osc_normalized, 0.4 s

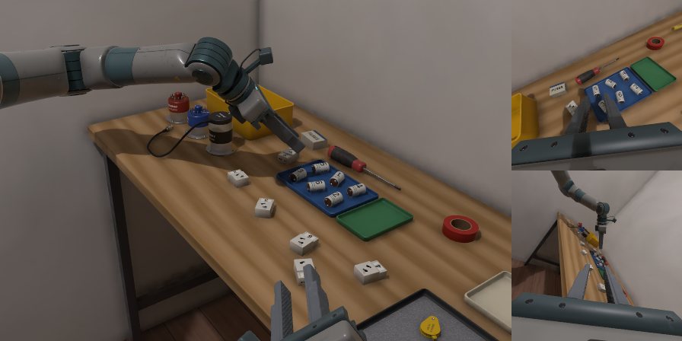R 596 130 930, -6 99 -12, 80 12 58, 33. L 584 624 894, 63 27 -73, 32 -94 -8, 33. Camera 584 -402 1392, -7 87 -49, 100 8 1

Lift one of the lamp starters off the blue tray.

[-0.038, 0.385, -0.142, 0.046, -0.137, 0.144, 0.48, 0.170, 0.093, -0.151, -0.162, 0.168, 0.141, 0.48]
